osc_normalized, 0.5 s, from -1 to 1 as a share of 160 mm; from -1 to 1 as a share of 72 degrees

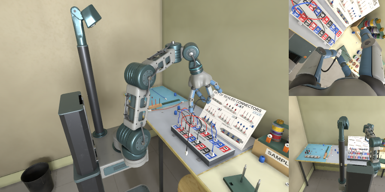R 453 -159 379, 33 -14 -93, -2 -99 14, 6, tips 0 -12 156, 97 0 156, 0 13 156, -97 0 156. Base. Camera -102 -696 731, 35 85 -40, 91 -40 -5

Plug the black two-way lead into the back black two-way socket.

[0.000, 0.000, 0.000, 0.000, 0.000, 0.000, 1.00, 0.000, 0.000, 0.000, 0.000, 0.000, 0.000, 0.000, 0.000, 0.000, 0.000, 0.000, 0.000, 0.000, 0.000, 0.000]
